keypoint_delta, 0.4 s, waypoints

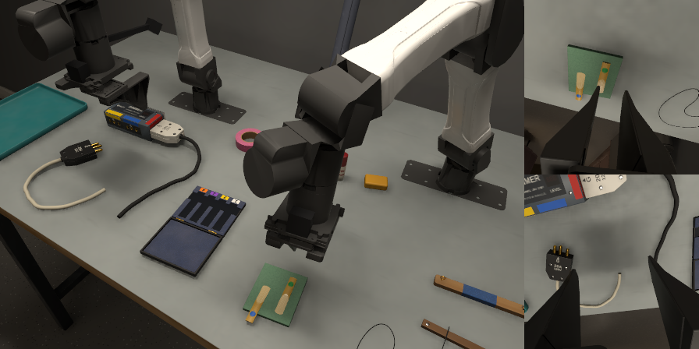R -255 420 676, 1 100 1, 87 -1 -49, 75. L 67 495 382, -11 97 -23, 93 2 -38, 25. Camera 575, 0 67 74, 100 0 0

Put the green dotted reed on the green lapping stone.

R500500500500500500500500500 L519471513496500502504500498
